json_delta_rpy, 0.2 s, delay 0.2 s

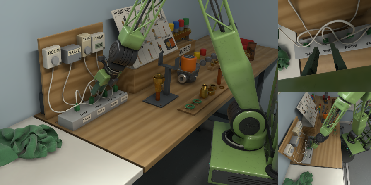R 697 26 112, 54 -16 -83, -35 -94 -5, 35. Base. Camera 212 1316 756, 20 -88 -42, -97 -24 3

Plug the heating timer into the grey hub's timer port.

{"arm": {"position": {"x": -5.7, "y": 2.8, "z": 13.4}, "rotation": {"roll": 1.1, "pitch": -0.7, "yaw": 0.9}, "grip": 0.50}}
